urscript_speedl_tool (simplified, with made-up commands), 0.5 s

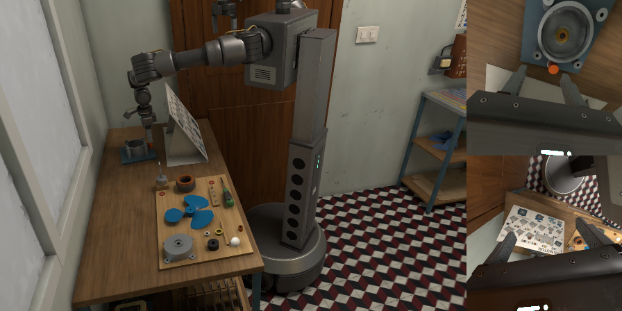R -45 308 1591, 1 100 0, 70 -1 -71, 110. L -413 746 1417, -1 100 0, -36 0 93, 63. Base. Camera 842, -1 52 86, 100 2 0

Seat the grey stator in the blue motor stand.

right: speedl(in_tool([0.000, 0.000, 0.000, 0.00, 0.00, 0.00]), a=5)
right: rq_move(0)
left: speedl(in_tool([-0.015, -0.230, -0.015, 0.00, -0.01, 0.00]), a=5)
left: rq_move(33)
set_base([0.000, 0.000, 0.000])
